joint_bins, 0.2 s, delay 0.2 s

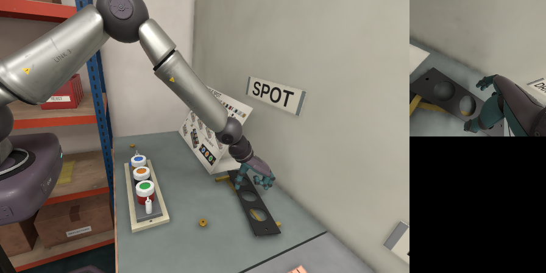R joints -1 55 -15 82 36 9 -22, 697 -94 63, 0 0 -100, 97 -26 0, 84, tips 15 -3 125, 24 96 126, 6 96 125, -10 41 66, -21 39 60. Torso joints 701. Base. Camera 320 -479 472, 40 81 -43, 91 -40 7

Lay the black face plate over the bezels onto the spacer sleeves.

132 136 135 126 128 121 126 222 128 128 128 128 128 128 128 128 128 128 128 128 128 128 128 128 128 128 128
